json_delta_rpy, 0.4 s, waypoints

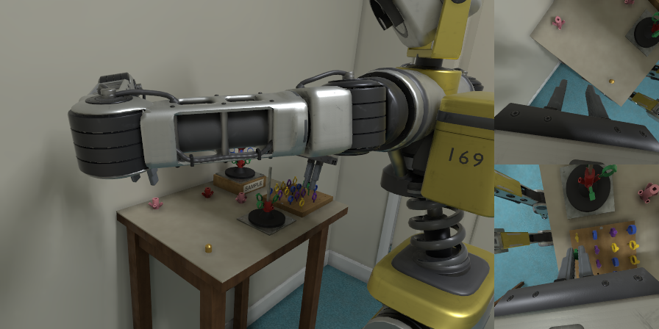R 356 -157 86, -3 31 -95, 99 13 1, 9. L 485 296 172, 16 -30 -94, -88 -47 0, 36. Base. Camera -187 648 454, 67 -67 -31, -70 -72 5

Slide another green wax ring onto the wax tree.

{"right": {"position": {"x": -17.0, "y": 53.5, "z": 17.4}, "rotation": {"roll": -18.1, "pitch": -2.7, "yaw": 36.5}}, "left": {"position": {"x": 0.2, "y": 0.4, "z": -0.3}}}
